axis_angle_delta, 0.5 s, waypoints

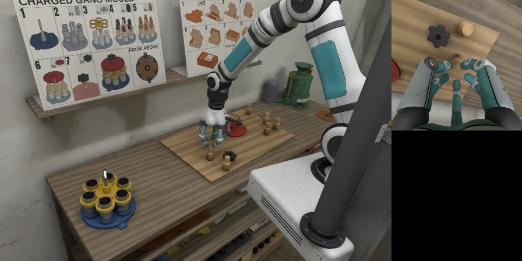R 519 123 101, 0 0 -100, 36 93 0, 34, tips 0 -25 146, 24 -8 146, 15 20 147, -15 20 146, -24 -8 147. Base. Camera -305 629 723, 76 -40 -52, -42 -90 7

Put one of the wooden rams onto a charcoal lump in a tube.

position: -0.1 0.0 -3.2; rotation: -0.32 0.93 -0.16 0.1; gripper: 3.4; thumb: 0.0 0.1 0.0; index: 0.1 0.1 0.0; middle: 0.0 0.1 0.0; ring: 0.0 0.0 0.0; little: 0.0 0.0 0.0
base: -0.1 -0.1 0.0
